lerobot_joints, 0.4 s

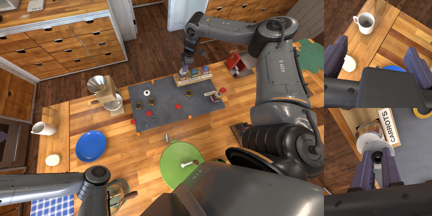R joints 99 58 -116 74 -73 10 50, 517 -499 1084, 0 0 -100, -83 55 0, 17. L joints 41 -3 33 107 0 -101 -32, 613 440 1283, 71 0 -70, 0 -100 0, 94. Torso joints 583. Base. Head -39 69. Camera 203 -35 1690, 28 -23 -93, -63 -77 0
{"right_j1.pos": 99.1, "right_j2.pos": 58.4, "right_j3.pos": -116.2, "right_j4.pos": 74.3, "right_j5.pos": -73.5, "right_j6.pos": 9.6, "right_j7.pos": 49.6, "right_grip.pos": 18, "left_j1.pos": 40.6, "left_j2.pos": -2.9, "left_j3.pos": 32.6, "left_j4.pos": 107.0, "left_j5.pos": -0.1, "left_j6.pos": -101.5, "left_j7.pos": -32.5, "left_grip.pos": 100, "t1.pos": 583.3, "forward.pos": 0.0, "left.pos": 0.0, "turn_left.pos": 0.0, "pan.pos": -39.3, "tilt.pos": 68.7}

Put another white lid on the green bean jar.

{"right_j1.pos": 100.0, "right_j2.pos": 62.4, "right_j3.pos": -119.7, "right_j4.pos": 64.5, "right_j5.pos": -73.1, "right_j6.pos": 12.9, "right_j7.pos": 36.3, "right_grip.pos": 12, "left_j1.pos": 40.5, "left_j2.pos": -3.0, "left_j3.pos": 32.6, "left_j4.pos": 106.9, "left_j5.pos": -0.2, "left_j6.pos": -101.3, "left_j7.pos": -32.5, "left_grip.pos": 100, "t1.pos": 585.0, "forward.pos": 0.1, "left.pos": 0.2, "turn_left.pos": 0.0, "pan.pos": -39.3, "tilt.pos": 68.7}
